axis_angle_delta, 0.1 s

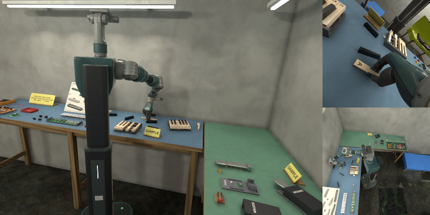R 500 -326 20, 1 0 -100, -93 38 -1, 8, tips 15 34 124, 24 57 126, 7 57 125, -10 41 57, -22 41 52. Base. Camera -1089 -217 590, 95 -13 -28, -12 -99 5

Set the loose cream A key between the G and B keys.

position: -0.1 0.1 0.9; rotation: 0.16 0.15 -0.98 0.3; gripper: 0.0; thumb: 0.1 1.2 -0.4; index: -0.1 -0.6 -0.2; middle: -0.1 -0.6 -0.3; ring: -0.1 0.1 -0.1; little: 0.0 0.0 0.0
base: 0.0 0.0 0.0
